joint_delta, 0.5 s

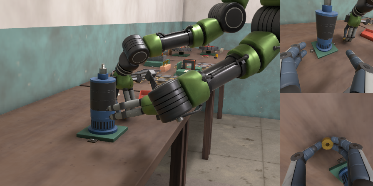R joints -34 13 65 -37 -65 -104, 506 3 21, -4 3 -100, -86 50 5, 22, tips 0 -19 145, 12 20 147, -12 20 146. L joints 44 -14 83 65 -109 -16, 405 227 105, 80 -50 -34, -53 -85 0, 105, tips 0 62 146, 12 -60 147, -12 -60 147. Torso joints 771. Base. Camera 136 1079 357, 27 -94 -23, -96 -28 2

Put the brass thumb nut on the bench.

R500503490499505503512t500492501i500508500m500507500 L500500500500500500501t500500500i500500500m500500500
